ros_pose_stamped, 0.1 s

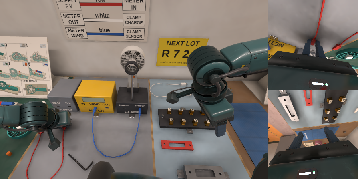R 283 -289 169, -6 -42 -91, 99 -12 0, 73. L 472 208 15, 43 2 -90, -5 100 0, 18. Base. Camera 110 -18 494, 72 -16 -67, -21 -98 0
right_pose: {position: {x: 0.2834, y: -0.2890, z: 0.1691}, orientation: {x: 0.732, y: 0.646, z: -0.164, w: 0.142}}
right_gripper: {position: 0.0730}
left_pose: {position: {x: 0.4720, y: 0.2078, z: 0.0151}, orientation: {x: -0.025, y: 0.975, z: 0.006, w: 0.220}}
left_gripper: {position: 0.0180}
base: {forward: 0.0000, left: 0.0000, turn_left: 0.000}

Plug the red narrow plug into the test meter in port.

right_pose: {position: {x: 0.2840, y: -0.2889, z: 0.1689}, orientation: {x: 0.732, y: 0.646, z: -0.164, w: 0.142}}
left_pose: {position: {x: 0.4723, y: 0.2075, z: 0.0123}, orientation: {x: -0.025, y: 0.975, z: 0.003, w: 0.219}}
left_gripper: {position: 0.0003}
